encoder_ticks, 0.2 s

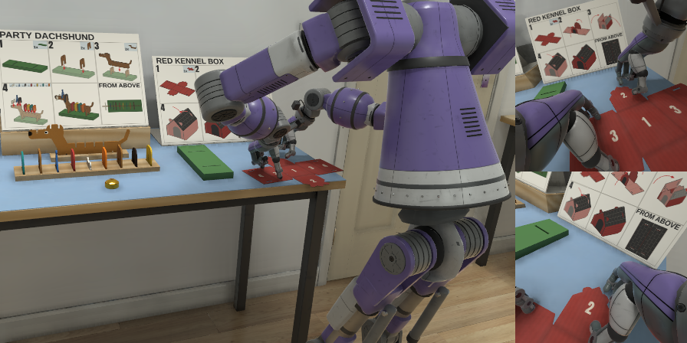R joints 49 9 -29 67 27 -62 24, 562 -58 14, -18 26 -95, 98 7 -17, 36, tips 15 11 112, 15 82 114, 6 43 74, -10 40 66. L joints 67 37 -92 99 13 -47 98, 465 42 15, 1 -34 -94, -100 -2 0, 50, tips 16 -1 124, 15 -90 126, 6 -44 74, -10 -40 66. Torso joints 501. Base. Camera -802 951 578, 78 -53 -34, -53 -84 9
2603,2156,1716,2808,2354,1345,2317,36,15,11,112,15,82,114,6,43,74,-10,40,66,2806,2474,1005,3172,2201,1516,3166,50,16,-1,124,15,-90,126,6,-44,74,-10,-40,66,501,0,0,2048

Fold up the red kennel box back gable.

2607,2155,1717,2807,2355,1344,2316,36,15,12,113,15,82,114,6,43,75,-10,40,66,2796,2465,1003,3154,2192,1526,3169,36,16,-15,124,16,-79,126,6,-44,71,-10,-40,63,499,0,0,2048
